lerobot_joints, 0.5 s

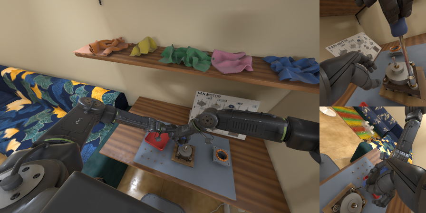R joints 89 29 -110 105 107 -44 -37, 401 6 243, -4 -8 -100, -22 97 -7, 20, tips 13 22 105, 21 54 105, 6 56 105, -8 36 47, -18 35 43. L joints 69 40 -114 92 46 5 42, 479 36 138, -3 -45 -89, -64 70 -33, 26, tips 12 -20 104, 20 -59 106, 5 -58 105, -8 -34 55, -18 -33 50. Torso joints 839. Base. Camera 130 27 752, 66 23 -71, 33 -94 0
{"right_j1.pos": 88.9, "right_j2.pos": 28.5, "right_j3.pos": -109.6, "right_j4.pos": 105.0, "right_j5.pos": 106.6, "right_j6.pos": -43.6, "right_j7.pos": -36.6, "right_grip.pos": 25, "right_thumb_x.pos": 13.3, "right_thumb_y.pos": 22.2, "right_thumb_z.pos": 104.7, "right_index_x.pos": 20.8, "right_index_y.pos": 53.8, "right_index_z.pos": 105.0, "right_middle_x.pos": 5.5, "right_middle_y.pos": 56.3, "right_middle_z.pos": 105.0, "right_ring_x.pos": -8.5, "right_ring_y.pos": 36.0, "right_ring_z.pos": 46.5, "right_little_x.pos": -18.2, "right_little_y.pos": 35.1, "right_little_z.pos": 42.8, "left_j1.pos": 68.7, "left_j2.pos": 39.5, "left_j3.pos": -113.8, "left_j4.pos": 92.2, "left_j5.pos": 46.3, "left_j6.pos": 4.8, "left_j7.pos": 42.0, "left_grip.pos": 32, "left_thumb_x.pos": 12.2, "left_thumb_y.pos": -20.2, "left_thumb_z.pos": 104.2, "left_index_x.pos": 19.9, "left_index_y.pos": -58.7, "left_index_z.pos": 105.6, "left_middle_x.pos": 5.3, "left_middle_y.pos": -58.4, "left_middle_z.pos": 105.1, "left_ring_x.pos": -8.5, "left_ring_y.pos": -33.8, "left_ring_z.pos": 55.4, "left_little_x.pos": -18.1, "left_little_y.pos": -33.1, "left_little_z.pos": 50.3, "t1.pos": 839.3, "forward.pos": 0.0, "left.pos": 0.0, "turn_left.pos": 0.0}

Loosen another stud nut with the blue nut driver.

{"right_j1.pos": 84.8, "right_j2.pos": 22.6, "right_j3.pos": -103.4, "right_j4.pos": 94.1, "right_j5.pos": 118.5, "right_j6.pos": -63.7, "right_j7.pos": -71.0, "right_grip.pos": 7, "right_thumb_x.pos": 12.3, "right_thumb_y.pos": 31.5, "right_thumb_z.pos": 102.4, "right_index_x.pos": 19.8, "right_index_y.pos": 49.6, "right_index_z.pos": 103.9, "right_middle_x.pos": 6.0, "right_middle_y.pos": 51.4, "right_middle_z.pos": 103.6, "right_ring_x.pos": -8.9, "right_ring_y.pos": 35.4, "right_ring_z.pos": 47.0, "right_little_x.pos": -17.9, "right_little_y.pos": 35.1, "right_little_z.pos": 42.8, "left_j1.pos": 68.4, "left_j2.pos": 39.7, "left_j3.pos": -113.4, "left_j4.pos": 92.6, "left_j5.pos": 46.2, "left_j6.pos": 4.5, "left_j7.pos": 41.7, "left_grip.pos": 32, "left_thumb_x.pos": 12.3, "left_thumb_y.pos": -20.1, "left_thumb_z.pos": 104.2, "left_index_x.pos": 20.0, "left_index_y.pos": -58.9, "left_index_z.pos": 104.8, "left_middle_x.pos": 5.3, "left_middle_y.pos": -58.6, "left_middle_z.pos": 104.9, "left_ring_x.pos": -8.5, "left_ring_y.pos": -33.8, "left_ring_z.pos": 55.5, "left_little_x.pos": -17.7, "left_little_y.pos": -32.8, "left_little_z.pos": 49.5, "t1.pos": 839.7, "forward.pos": 0.0, "left.pos": 0.0, "turn_left.pos": 0.0}
